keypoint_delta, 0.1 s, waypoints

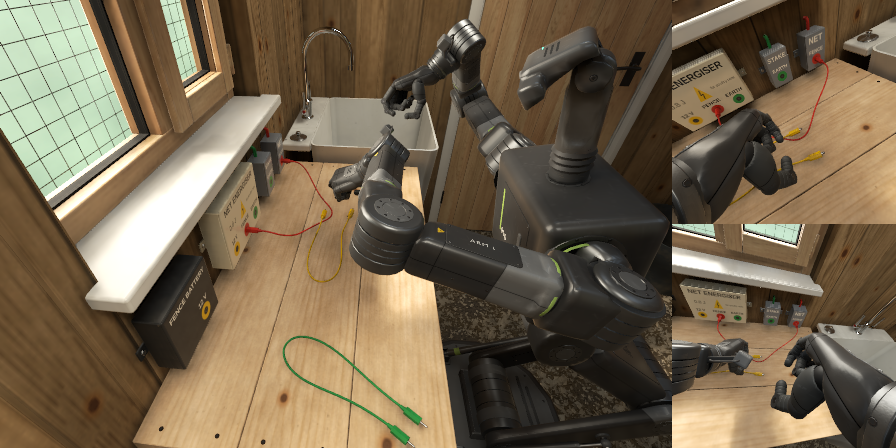R 160 339 863, -20 93 -32, -86 -1 52, 13, tips 17 27 107, 17 66 108, 6 44 74, -10 40 66, -22 39 59. L 34 531 804, 9 94 33, 97 0 -25, 13, tips 17 -27 106, 17 -66 107, 6 -43 74, -10 -40 66, -21 -39 60. Base. Camera 641, 0 62 79, 100 1 0

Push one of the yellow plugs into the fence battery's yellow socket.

R499500500505501498497501502t499500500i500500500m500499501r500500501l500500499 L499570525496499503504499501t500500500i500501500m500500500r500501500l500500500
